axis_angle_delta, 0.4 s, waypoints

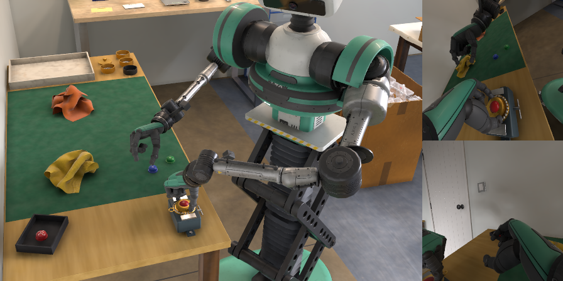R 384 -261 137, 59 57 -57, 80 -36 48, 21, tips 15 22 124, 15 73 126, 6 43 74, -10 40 66, -22 39 60. L 382 -96 63, -1 0 -100, 10 99 0, 26, tips 15 -19 124, 15 -76 125, 6 -45 63, -10 -42 57, -22 -42 52. Base. Camera 1186 705 983, -64 -56 -53, -67 74 2

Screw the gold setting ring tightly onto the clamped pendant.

right position: 0.0 0.0 0.0; gripper: 2.1; thumb: 0.0 0.0 0.0; index: 0.0 0.0 0.0; middle: 0.0 0.0 0.0; ring: 0.0 0.0 0.0; little: 0.0 0.0 0.0
left position: 0.1 0.0 0.0; rotation: -0.02 -0.01 -1.00 47.2; gripper: 1.1; thumb: 0.0 -1.3 -0.2; index: 0.1 1.5 -0.2; middle: 0.0 0.0 0.0; ring: -0.1 -0.1 -0.1; little: 0.0 0.0 -0.1
base: 0.0 0.0 0.0
